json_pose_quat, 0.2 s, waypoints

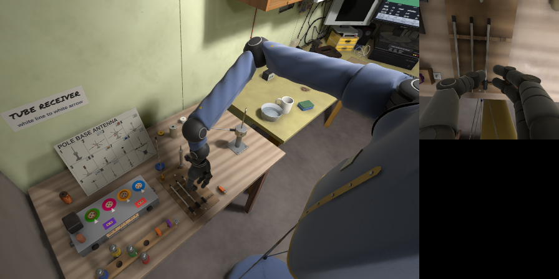R 584 -27 900, 0 -1 -100, -22 -98 1, 13, tips 0 -18 177, 15 17 178, -15 17 178. Base. Camera 269 427 1837, 35 -57 -74, -81 -58 6
{"arm": {"position": [0.584, -0.027, 0.900], "rotation": [0.003, 0.994, -0.109, 0.000], "gripper": 0.013, "thumb": [0.000, -0.018, 0.177], "index": [0.015, 0.017, 0.178], "middle": [-0.015, 0.017, 0.178]}, "base": [0.000, 0.000, 0.000]}

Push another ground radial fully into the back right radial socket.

{"arm": {"position": [0.582, -0.019, 0.898], "rotation": [0.002, 0.993, -0.114, 0.001], "gripper": 0.012, "thumb": [0.000, -0.018, 0.176]}}
